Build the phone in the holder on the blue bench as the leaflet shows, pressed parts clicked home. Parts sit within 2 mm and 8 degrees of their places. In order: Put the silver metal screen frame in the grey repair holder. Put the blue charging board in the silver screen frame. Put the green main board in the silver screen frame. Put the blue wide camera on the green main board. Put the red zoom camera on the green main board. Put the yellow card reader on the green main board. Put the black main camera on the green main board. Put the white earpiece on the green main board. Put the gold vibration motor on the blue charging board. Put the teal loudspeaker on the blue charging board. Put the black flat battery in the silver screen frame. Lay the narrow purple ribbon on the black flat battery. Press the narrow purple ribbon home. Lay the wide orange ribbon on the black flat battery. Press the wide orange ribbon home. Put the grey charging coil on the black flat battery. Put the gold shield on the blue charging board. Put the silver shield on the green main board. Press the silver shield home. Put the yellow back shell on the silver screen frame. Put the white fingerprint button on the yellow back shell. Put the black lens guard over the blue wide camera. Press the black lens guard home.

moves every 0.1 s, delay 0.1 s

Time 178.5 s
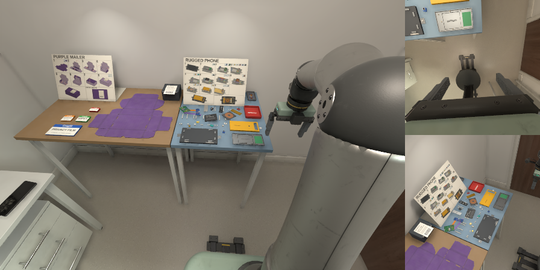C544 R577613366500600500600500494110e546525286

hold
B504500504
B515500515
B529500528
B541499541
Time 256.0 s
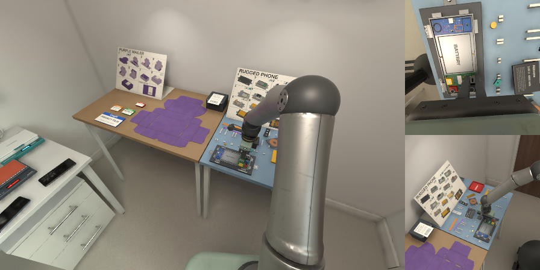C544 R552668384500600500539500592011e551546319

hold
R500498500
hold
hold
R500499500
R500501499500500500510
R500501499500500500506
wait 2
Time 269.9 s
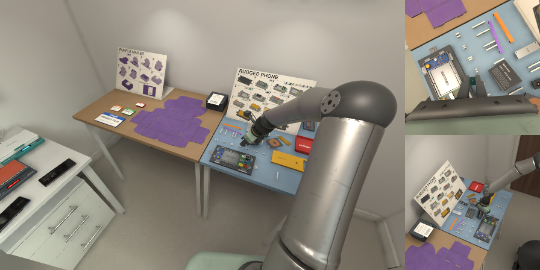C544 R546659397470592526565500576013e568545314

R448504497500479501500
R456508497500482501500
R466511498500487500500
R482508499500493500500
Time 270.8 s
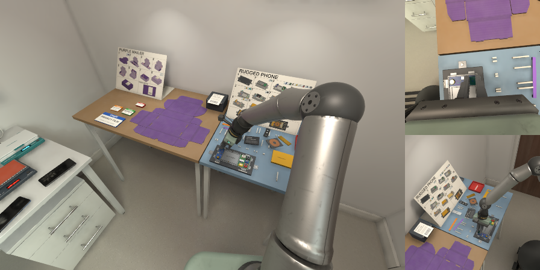C544 R525663395463592516540500592013e564549320

R501505500
R500506500500498500500
R499505500500497500500
R501503501500502500500
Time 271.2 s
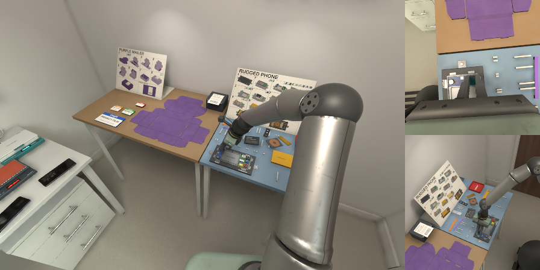C544 R525665395463592515538500592013e564551321

R503502502500506500500
R502503502500502500500
R499502501500497500500
R500502499500499499500
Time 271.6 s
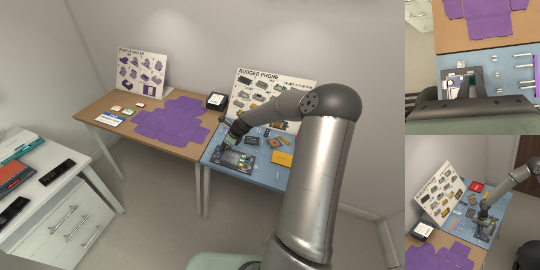C544 R525665396463592517541500591013e564550321

R500502498500502499500
R500501498500501500500
R500503500500499500500
R500506500
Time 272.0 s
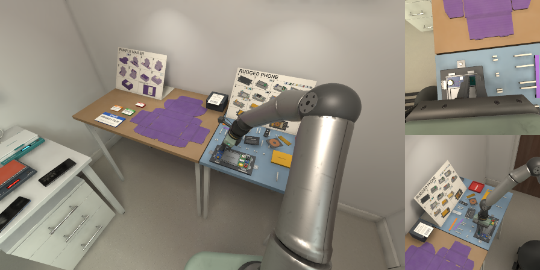C544 R525666395464592517541499591013e564551321

R500508500
R500510500
R500512500
R500513499
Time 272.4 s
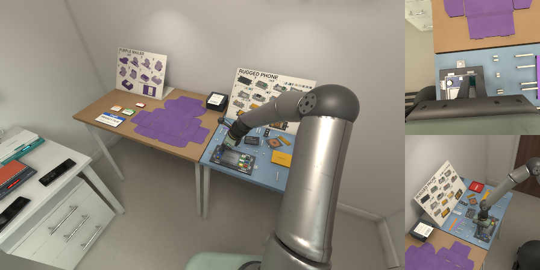C544 R525667396464592517540499591013e564551322

R500512499
R500508499
R500503499
R500501499
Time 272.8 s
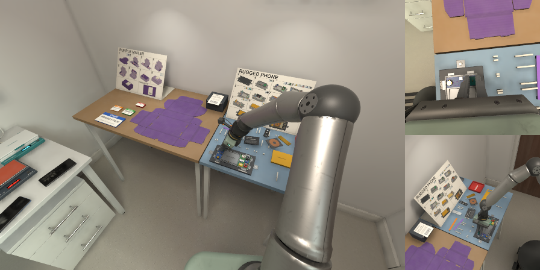C544 R525667395464592517540499591013e564551322

R500500500
hold
hold
R500499499
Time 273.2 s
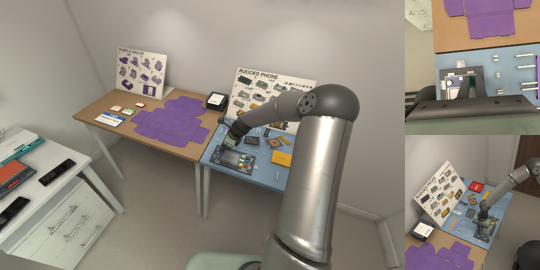C544 R525667395464592517540499591013e564551322

hold
R500498499
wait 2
R500500499
R500501499500500501510
R500501499500500501506
hold
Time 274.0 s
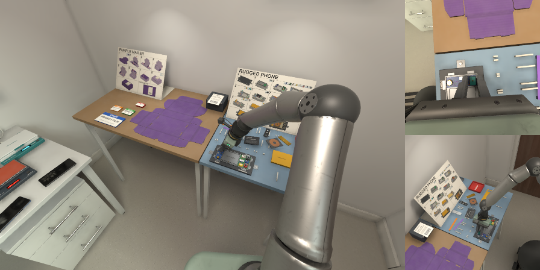C544 R525667395463592517540499591021e565551322

hold
R499500499
R499496500
R500492500
R500488500e494493495
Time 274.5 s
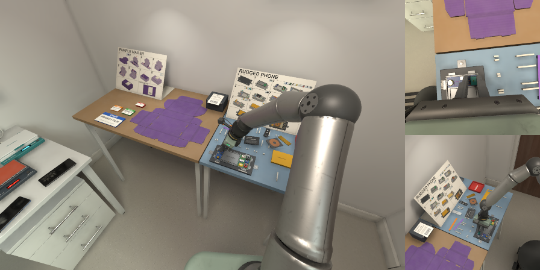C544 R525666395463592517540500591019e565550321

R504487502499499498519
R521489512495498491500
R541493522492497483522
R548497526491496479500
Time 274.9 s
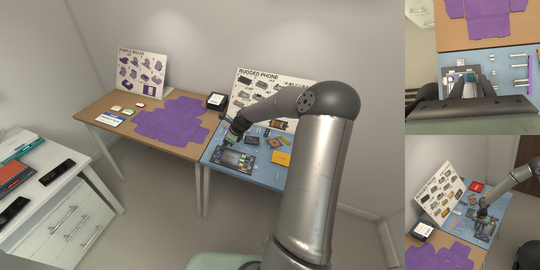C544 R531661399472595511538500592053e558550322

R548499526491497479513
R544501524492497481500
R539503522493497482500
R534504519495498485500
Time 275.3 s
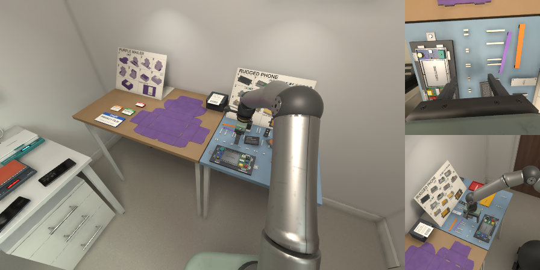C544 R552660410501600498534501594071e551560332

R527505515496498488500
R516503508497498493500
R504501503499499497500
R501500500
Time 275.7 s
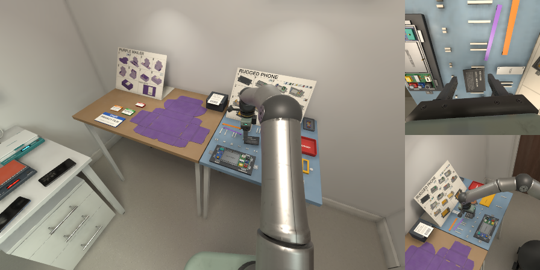C544 R561662415515599493531502595071e550566336

hold
R501502500
R508509498499500501500
R514517497498499502500
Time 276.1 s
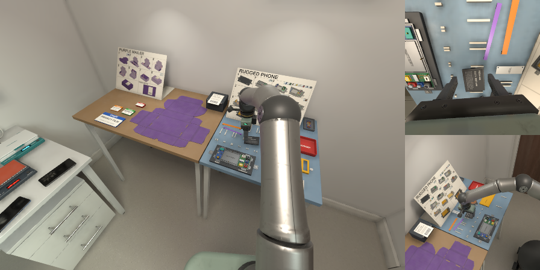C544 R562662415516598493531502595071e550567337

R511518498499499502500
R504514498
R502509499
R502506500
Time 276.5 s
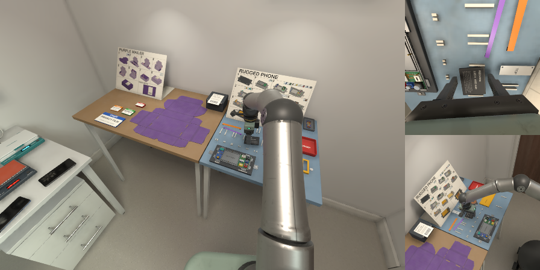C544 R565669414514599491530504595071e553570338

hold
hold
hold
R500500500500500500485
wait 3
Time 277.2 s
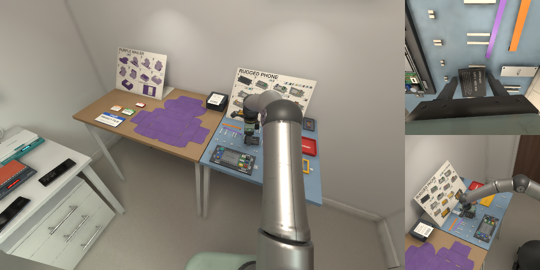C544 R566670414514599492530504595071e553571339

hold
R500500500500500500492
R500499500
R500496500
R500492500
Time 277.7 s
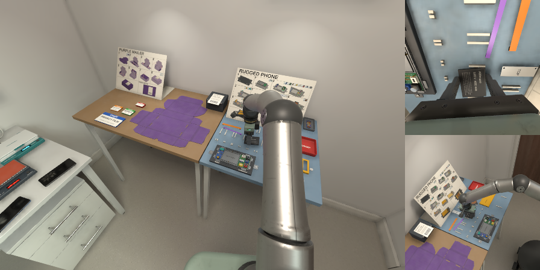C544 R566670414514599492530504595061e553571339

R500488500
R500486500
R500486500
R500491500
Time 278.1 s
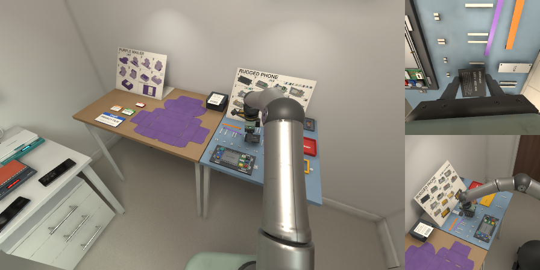C544 R566665414514599492530504595061e553568337

R500496500
hold
hold
hold
R491493498501500502500
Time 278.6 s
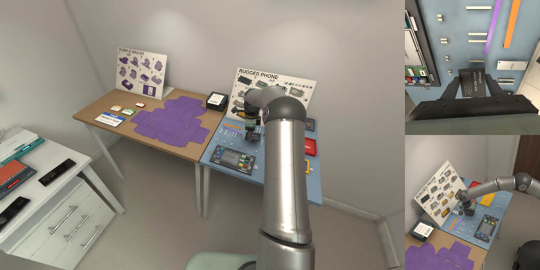C544 R566663414514599492530504595061e553567337

R480488496502500504500
R471494495503500506500
R467505495503500508500
R473514495503500507500
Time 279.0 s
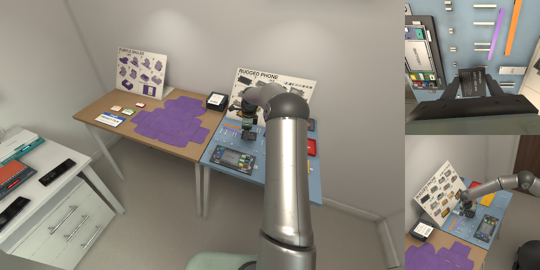C544 R558660412508599495530503595061e552563334

R482518497502500505500
R491517499
R498513500
R500509499
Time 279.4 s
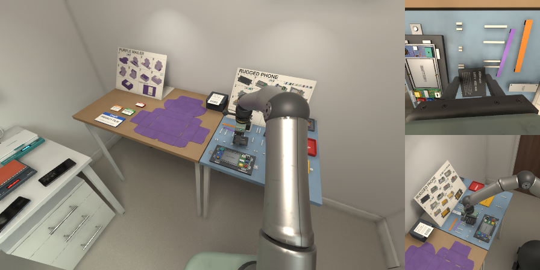C544 R549668411501600497530502595061e552564334

R500507499
R500504500
hold
hold
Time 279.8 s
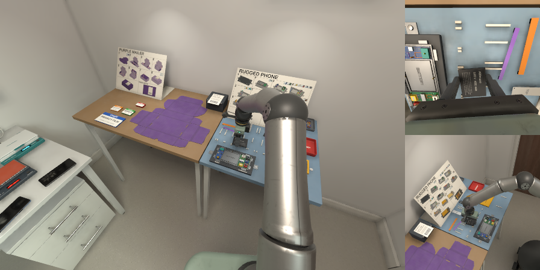C544 R549670411500600497530502595061e552564335

R500502500500500500510
R500501500501500500508
hold
R500498500502500500500
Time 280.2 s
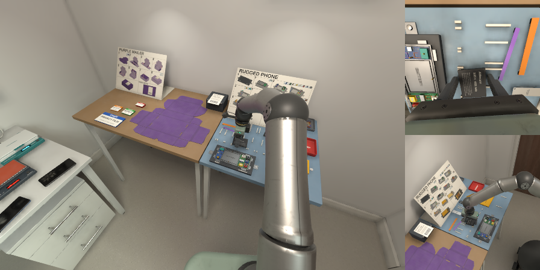C544 R549670411500600498530502595069e552564335

hold
hold
hold
R499500500500500500487
hold
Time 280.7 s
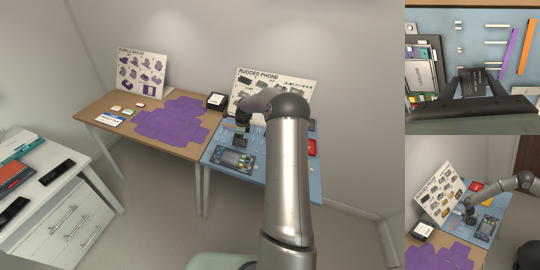C544 R549670411500600500530500595069e552563334

hold
hold
hold
R500497500500500500492
R500494500
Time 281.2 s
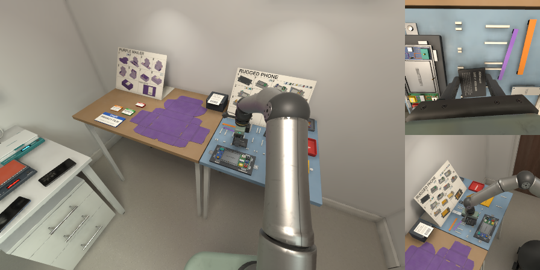C544 R549669411500600500530500595061e552563334

R500492500
R500490500
R500489500
R500490500
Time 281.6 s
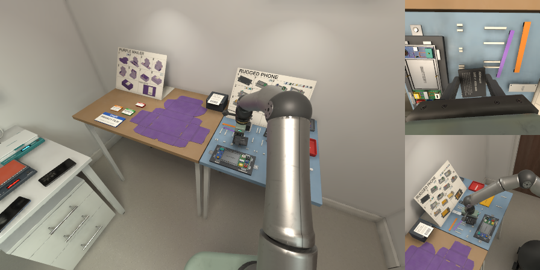C544 R549665411500600500530500595061e552561333

R500495500
hold
hold
R495493491500501500500
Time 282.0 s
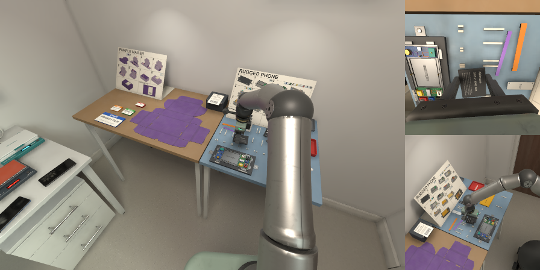C544 R549664411500600500530500595061e552560332

R489487480500502500500
R482488471501503500500
R479495465500504501500
R478499462500504501500
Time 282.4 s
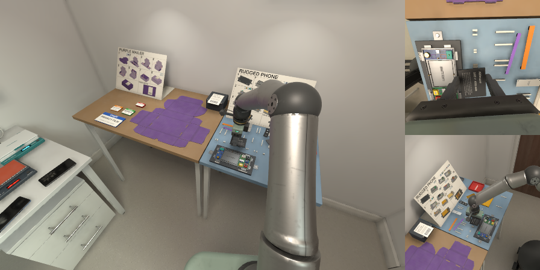C544 R543660401500600501533499594061e550553326

R478503464500504501500
R481508470500503500500
R486511477500503500500
R493508487
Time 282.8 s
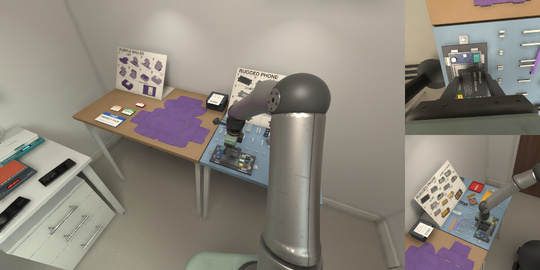C544 R534663385499600502539499592061e545543318

hold
hold
hold
R499501501
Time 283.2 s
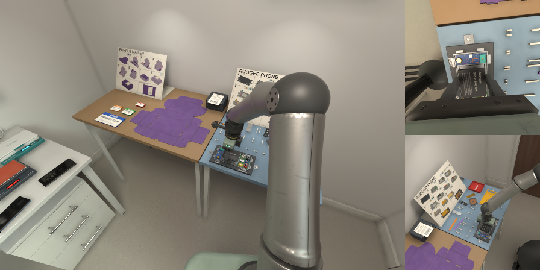C544 R533664384499600501540499592061e544543318

R499503501
R500507501499500501500
R500509501
R501508501500498500500
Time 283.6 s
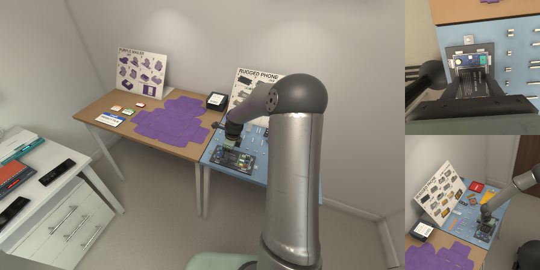C544 R533666384498600500540500592061e545545319

R501505500
R500502499500501500500
R498502499500504500500
R499502497500502500500
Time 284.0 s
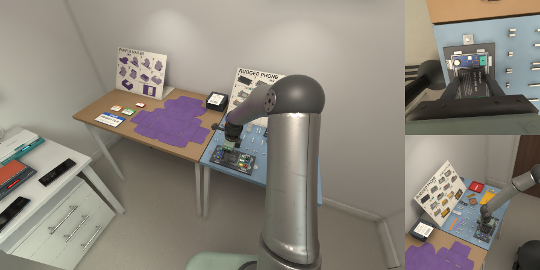C544 R533668385499600501540499591061e544546320

R500502497500498501500
R501502500
R500502503499501500500
R500501502
